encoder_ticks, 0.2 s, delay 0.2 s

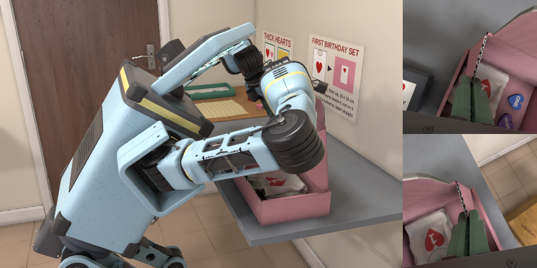R joints 154 47 -90 120 94 -97 87, 485 -207 244, 41 -9 -91, -25 -97 -2, 3. L joints 154 19 -89 108 95 -93 99, 479 37 243, 42 4 -91, 17 -98 3, 2. Torso joints 293. Base. Camera -28 -1101 672, 21 90 -37, 97 -24 -4
3803,2581,1029,3414,3120,947,3036,3,3802,2270,1033,3282,3131,986,3172,2,293,0,0,2048

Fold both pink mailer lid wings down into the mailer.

3806,2599,1029,3480,3081,955,3084,4,3821,2276,1019,3342,3103,1004,3231,3,293,0,0,2048
